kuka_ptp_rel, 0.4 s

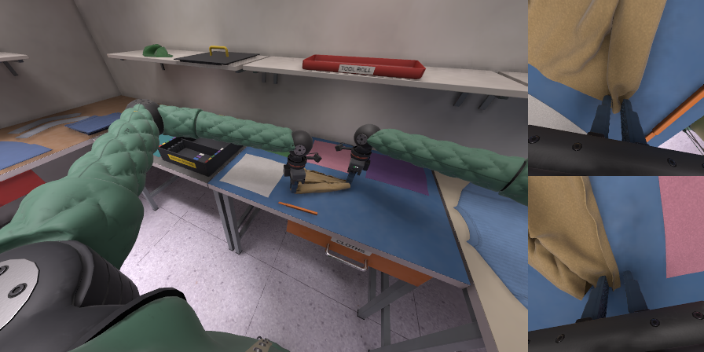R joints 87 32 -94 94 89 -85 -24, 808 -71 773, -6 0 -100, 100 -7 -6, 24. L joints 90 45 -99 119 85 -82 12, 660 138 780, -1 0 -100, -88 -47 1, 15. Torso joints 526. Base. Camera 141 36 1294, 69 31 -66, 41 -91 0

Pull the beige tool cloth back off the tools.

R: PTP_REL {A1 0.01, A2 0.19, A3 -0.07, A4 0.62, A5 -0.13, A6 -0.16, A7 0.50}
R: GRIP(6.7)
L: PTP_REL {A1 0.04, A2 0.00, A3 0.03, A4 0.16, A5 -0.16, A6 -0.03, A7 0.19}
L: GRIP(5.8)
